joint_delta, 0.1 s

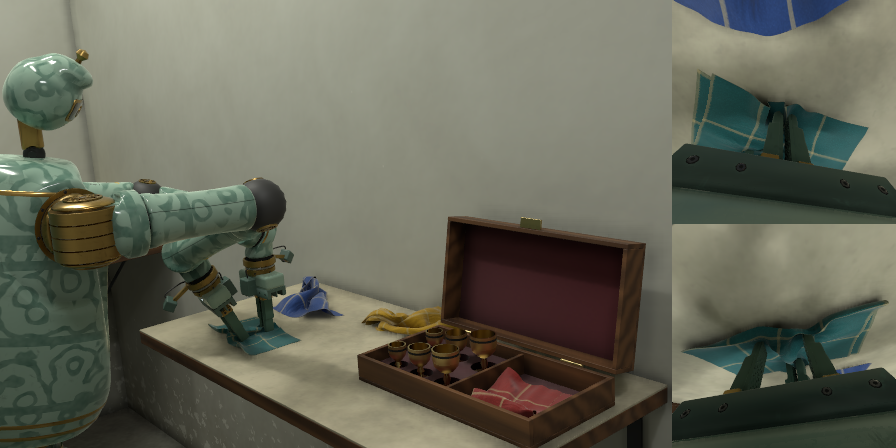R joints 100 4 -115 106 86 -94 150, 458 6 17, 43 -9 -90, 19 98 0, 47. L joints 92 7 -99 74 111 -93 -83, 526 -1 14, 1 0 -100, 1 -100 0, 5. Torso joints 263. Base. Camera -330 -1466 586, 57 79 -21, 80 -60 -8

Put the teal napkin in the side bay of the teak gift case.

R495500499493495504495500 L496499499495497502496502 B500500500
